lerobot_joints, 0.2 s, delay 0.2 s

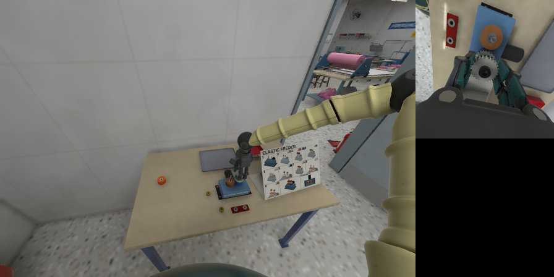R joints 125 37 34 116 105 50 -39, 660 -210 157, 0 0 -100, 99 16 0, 48. Torso joints 740. Camera 138 -4 785, 81 -3 -59, -4 -100 0
{"j1.pos": 124.8, "j2.pos": 36.6, "j3.pos": 34.2, "j4.pos": 115.7, "j5.pos": 104.8, "j6.pos": 50.4, "j7.pos": -39.1, "grip.pos": 43, "t1.pos": 740.5}

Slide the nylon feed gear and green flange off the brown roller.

{"j1.pos": 124.4, "j2.pos": 36.0, "j3.pos": 33.4, "j4.pos": 115.6, "j5.pos": 104.5, "j6.pos": 49.4, "j7.pos": -38.9, "grip.pos": 26, "t1.pos": 740.1}
